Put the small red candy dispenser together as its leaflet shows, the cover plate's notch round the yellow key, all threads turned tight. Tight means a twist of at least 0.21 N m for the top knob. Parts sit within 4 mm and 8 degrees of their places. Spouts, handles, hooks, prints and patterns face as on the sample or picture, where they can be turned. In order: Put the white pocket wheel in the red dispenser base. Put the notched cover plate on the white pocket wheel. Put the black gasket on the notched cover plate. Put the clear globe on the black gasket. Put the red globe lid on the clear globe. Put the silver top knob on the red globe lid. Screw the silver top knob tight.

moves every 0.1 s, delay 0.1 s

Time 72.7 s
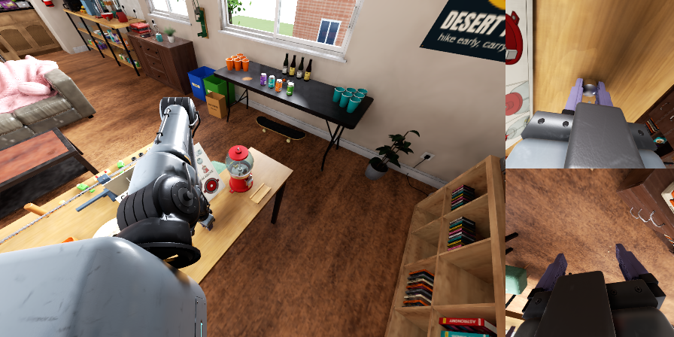C550 R617692189500600500516500401094e529645173 L444720333500600500586500449027e443581368 E580550

L501481502500499500500
L504471508500498500500
L509465515500497500500
L513461523500496500500
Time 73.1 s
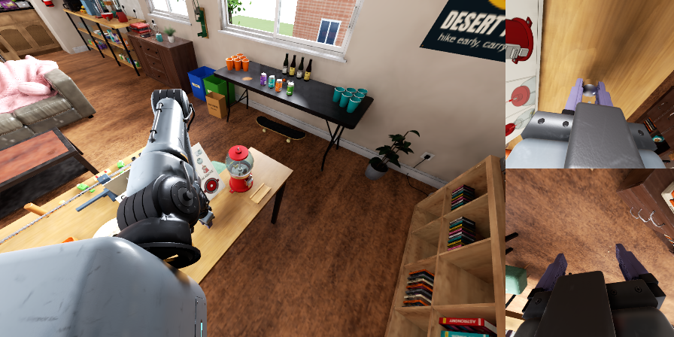C550 R617692189500600500516500401094e528645173 L445712335500600500587500450027e439573367 E580550

L516460528499495500500
L517460530499495500500
L517460530500495500500
L517459530500495500500
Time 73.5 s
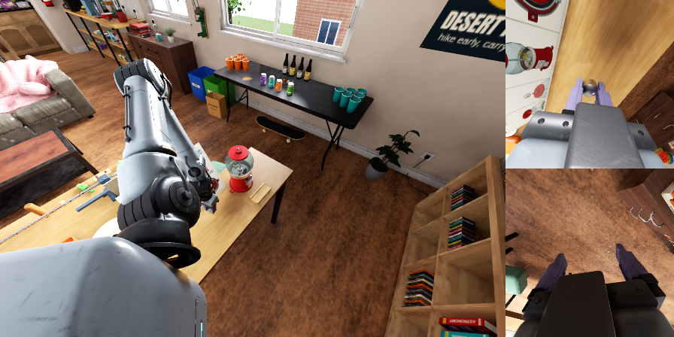C550 R617692189500600500516500401094e528645173 L451695346500600500590499456027e429554361 E580550

L517459530500495500500
L517460530500495500500
L518460530500495500500
L518460530500495500500
